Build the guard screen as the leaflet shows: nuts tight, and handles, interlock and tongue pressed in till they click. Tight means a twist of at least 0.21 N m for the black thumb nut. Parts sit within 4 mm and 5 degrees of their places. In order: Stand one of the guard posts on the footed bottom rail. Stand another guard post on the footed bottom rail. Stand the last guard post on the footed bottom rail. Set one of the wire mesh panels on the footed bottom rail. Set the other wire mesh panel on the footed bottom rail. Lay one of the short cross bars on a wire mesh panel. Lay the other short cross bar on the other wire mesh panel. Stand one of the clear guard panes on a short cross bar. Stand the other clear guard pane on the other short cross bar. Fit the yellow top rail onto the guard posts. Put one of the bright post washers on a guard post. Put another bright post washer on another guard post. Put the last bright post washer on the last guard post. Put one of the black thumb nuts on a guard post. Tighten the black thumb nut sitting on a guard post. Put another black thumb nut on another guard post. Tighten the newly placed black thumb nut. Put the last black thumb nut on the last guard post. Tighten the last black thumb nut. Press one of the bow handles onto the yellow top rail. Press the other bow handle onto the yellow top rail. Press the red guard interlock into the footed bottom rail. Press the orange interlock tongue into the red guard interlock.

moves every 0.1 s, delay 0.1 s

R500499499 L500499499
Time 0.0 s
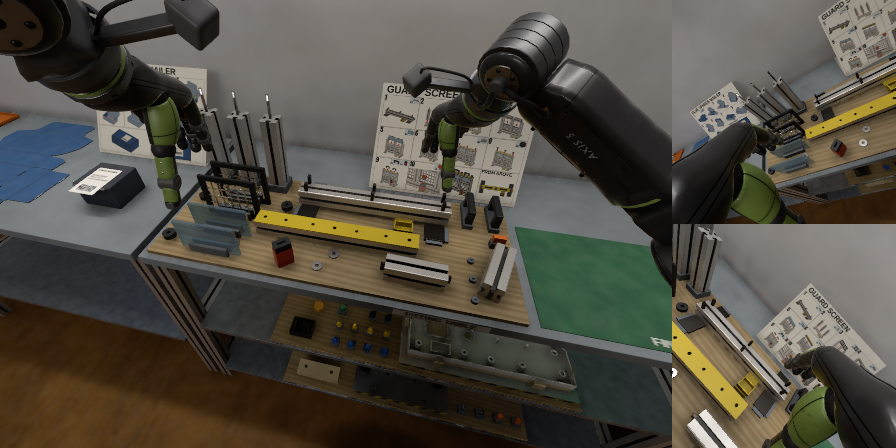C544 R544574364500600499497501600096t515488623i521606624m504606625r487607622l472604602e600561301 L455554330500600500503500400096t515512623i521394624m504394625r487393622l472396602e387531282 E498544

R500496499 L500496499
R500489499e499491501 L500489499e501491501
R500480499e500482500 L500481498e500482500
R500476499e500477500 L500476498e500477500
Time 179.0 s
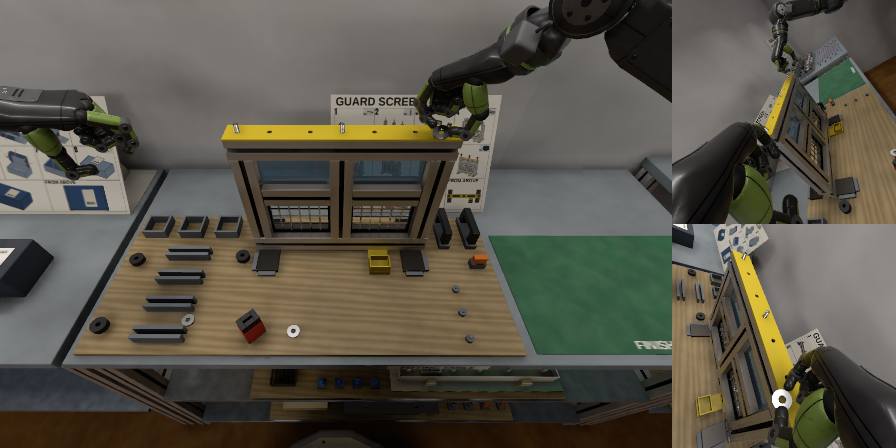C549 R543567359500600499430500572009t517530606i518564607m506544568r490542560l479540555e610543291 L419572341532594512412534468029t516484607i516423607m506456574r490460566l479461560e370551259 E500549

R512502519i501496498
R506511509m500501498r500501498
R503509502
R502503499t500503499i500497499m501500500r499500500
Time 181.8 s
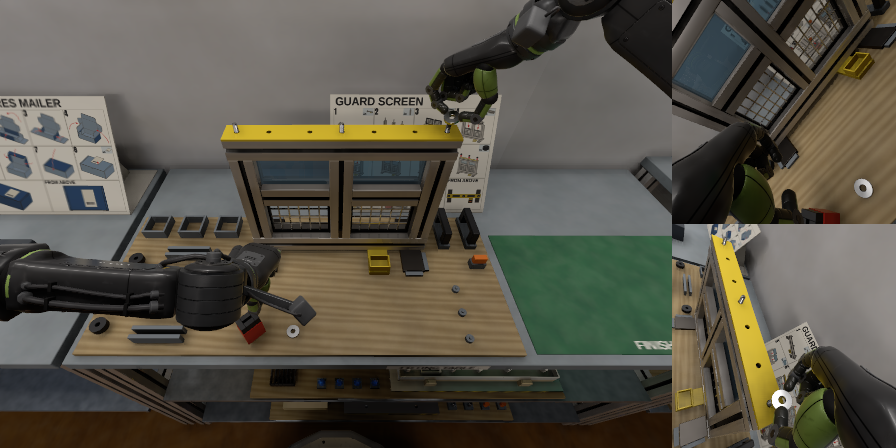C549 R549568368500600499430500571009t517529607i518564608m506544567r490541560l479540555e607544294 L470627318483598506483503401021t517479606i517428608m506457575r490460566l479461560e397574294 E500549

L518530483498484506500
L515529485498486505500
L510526490499488504500
L505523494499492503500
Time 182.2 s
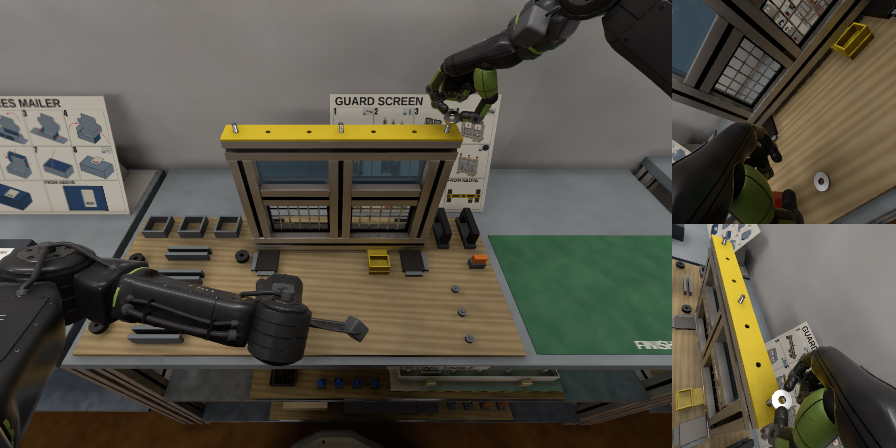C549 R549568368500600499430500571009t517529607i518564608m506544567r490541560l479540555e607544294 L476640311476597498505500400021t517479606i517428608m506457575r490460566l479461560e414587299 E500549

L501516497500495502500
hold
L499501499500500500500
hold
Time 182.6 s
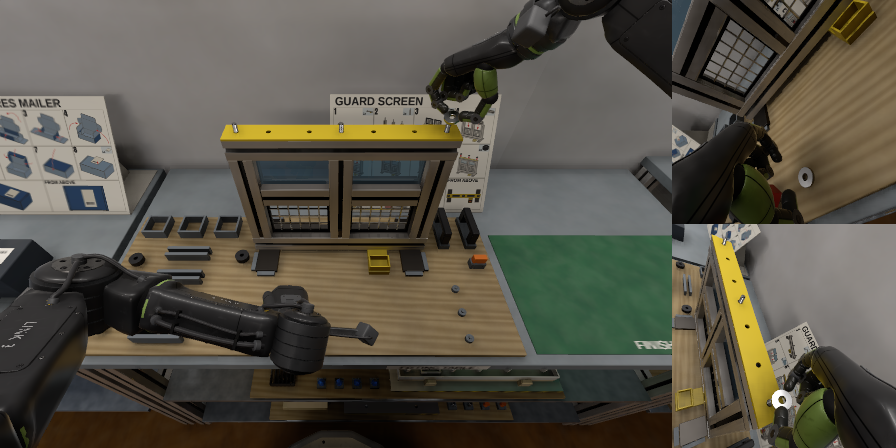C549 R549568368500600499430500571009t517529607i518564608m506544567r490541560l479540555e607544294 L477644311474597497509500400021t517479606i517428608m506457575r490460566l479461560e416590298 E500549

hold
hold
hold
L498499500
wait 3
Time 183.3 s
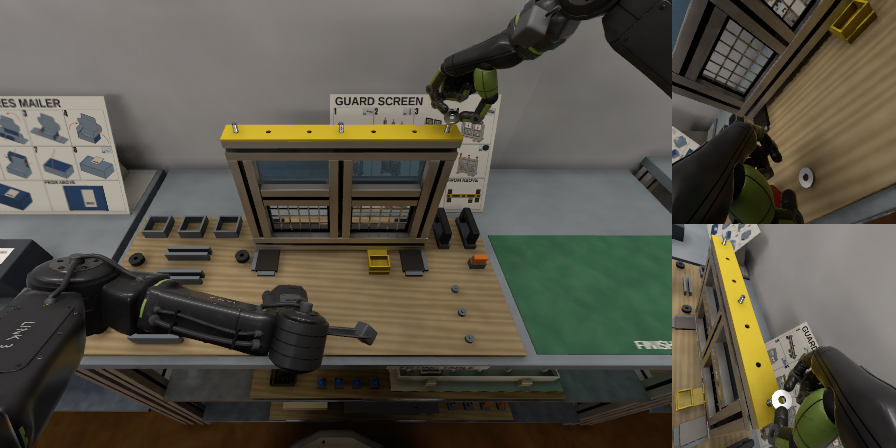C549 R549568368500600499430500571009t517529607i518564608m506544567r490541560l479540555e607544294 L476644311474597497509499400021t517479606i517428608m506457575r490460566l479461560e416590298 E500549

L499508499
L499517499e500504497
L499519499e500505497
L499516500e501504498
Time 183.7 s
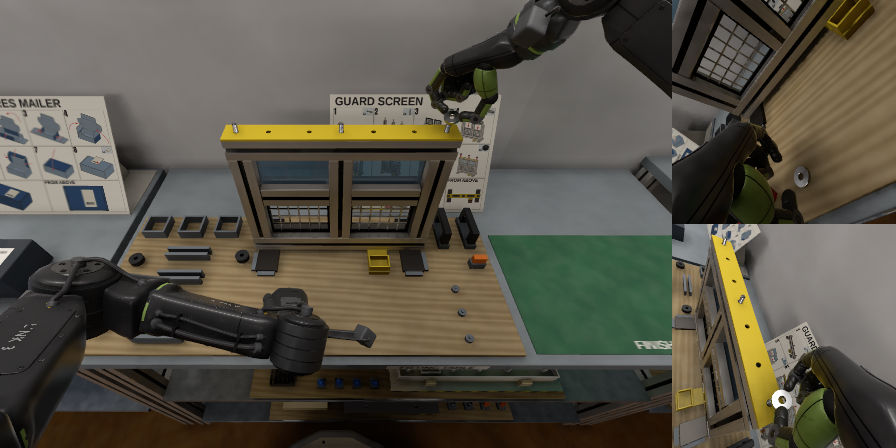C549 R548568368500600499430500571009t517529607i518564608m506544567r490541560l479540555e607544294 L476649311474596497509499400021t517479606i517428608m506457575r490460566l479461560e416592297 E500549

L499513499
L499509499
L500504499
L500501499
